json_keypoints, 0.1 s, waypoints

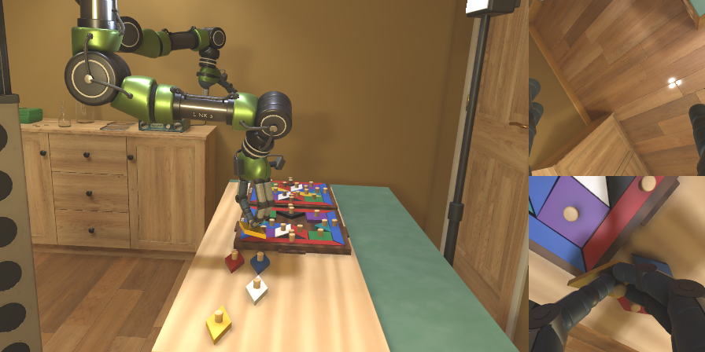R 304 -395 88, -2 -11 -99, -7 -99 11, 2, tips 0 -10 146, 12 5 145, -12 13 147. L 727 220 256, 48 0 -88, -88 0 -48, 126, tips 0 75 145, 12 -74 147, -12 -74 147. Base. Camera -350 -1049 427, 70 67 -25, 70 -71 4
{"right": {"points": [306.1, -381.8, 207.1, 304.8, -383.5, 86.6, 303.2, -405.7, 89.0], "thumb": [0.0, -10.3, 145.5], "index": [11.5, 5.4, 144.7], "middle": [-11.5, 12.9, 147.2]}, "left": {"points": [669.7, 220.4, 360.9, 662.9, 220.5, 220.6, 791.2, 220.5, 290.4], "thumb": [0.0, 75.2, 145.4], "index": [11.5, -74.1, 146.5], "middle": [-11.5, -74.1, 146.5]}, "base": [0.0, 0.0, 0.000]}

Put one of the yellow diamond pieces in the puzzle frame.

{"right": {"points": [396.8, -333.0, 207.3, 397.1, -335.6, 86.9, 401.8, -354.9, 89.0], "thumb": [0.0, -5.2, 143.3], "index": [11.5, 5.5, 144.7], "middle": [-11.5, 6.0, 144.9]}, "left": {"points": [669.8, 220.5, 360.9, 663.0, 220.5, 220.5, 791.3, 220.4, 290.4]}, "base": [0.3, 0.4, 0.001]}
